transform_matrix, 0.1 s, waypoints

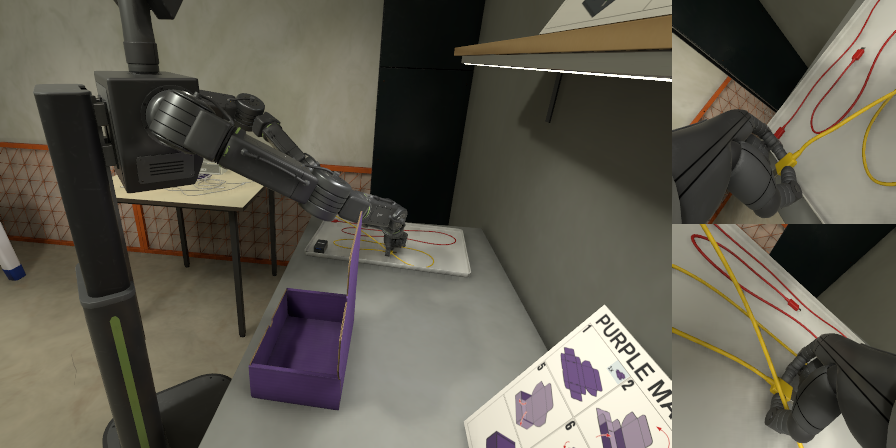R 654 -199 822, 0 0 -100, 84 55 0, 6, tips 15 25 90, 15 50 91, 5 38 53, -9 35 47, -18 35 43. L 547 20 897, 0 1 -100, -88 -47 -1, 3, tips 15 -27 90, 15 -49 91, 5 -38 53, -8 -34 48, -18 -34 43. Base. Camera -110 -977 1392, 53 75 -40, 82 -57 3
right matrix: -0.549 0.836 0.001 0.654 0.836 0.549 -0.001 -0.199 -0.002 0.001 -1.000 0.822; gripper: 0.006; thumb: 0.015 0.025 0.090; index: 0.015 0.050 0.091; middle: 0.005 0.038 0.053; ring: -0.009 0.035 0.047; little: -0.018 0.035 0.043
left matrix: 0.472 -0.882 0.003 0.547 -0.882 -0.472 0.009 0.020 -0.006 -0.007 -1.000 0.897; gripper: 0.003; thumb: 0.015 -0.027 0.090; index: 0.015 -0.049 0.091; middle: 0.005 -0.038 0.053; ring: -0.008 -0.034 0.048; little: -0.018 -0.034 0.043
base: 0.000 0.000 0.000

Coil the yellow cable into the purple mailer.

right matrix: -0.541 0.841 0.000 0.654 0.841 0.541 -0.005 -0.199 -0.004 -0.003 -1.000 0.822; gripper: 0.000; thumb: 0.015 0.031 0.088; index: 0.016 0.043 0.088; middle: 0.005 0.038 0.052; ring: -0.008 0.034 0.048; little: -0.018 0.034 0.044
left matrix: 0.471 -0.882 0.003 0.547 -0.882 -0.470 0.009 0.030 -0.007 -0.007 -1.000 0.900; gripper: 0.000; thumb: 0.016 -0.033 0.088; index: 0.016 -0.044 0.089; ring: -0.009 -0.035 0.048; little: -0.018 -0.034 0.044
